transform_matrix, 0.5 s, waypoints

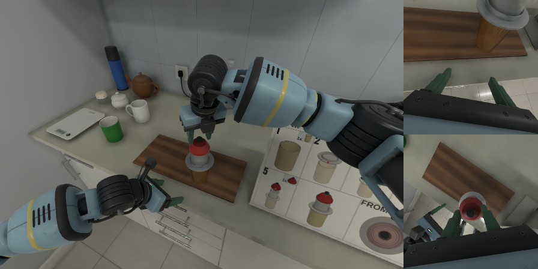R 512 -3 1085, 22 9 -97, 36 -93 -1, 46. L 441 97 912, 49 -45 -74, -68 -74 -1, 86. Base. Camera 113 -2 1440, 76 -2 -65, -2 -100 0
right matrix: 0.909 0.356 0.215 0.512 0.345 -0.934 0.091 -0.003 0.234 -0.009 -0.972 1.085; gripper: 0.046
left matrix: 0.546 -0.676 0.495 0.441 -0.506 -0.737 -0.449 0.097 0.668 -0.005 -0.744 0.912; gripper: 0.086
base: 0.000 0.000 0.000

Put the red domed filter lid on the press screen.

right matrix: 0.881 0.381 0.279 0.505 0.359 -0.924 0.128 -0.008 0.307 -0.012 -0.952 1.144; gripper: 0.090
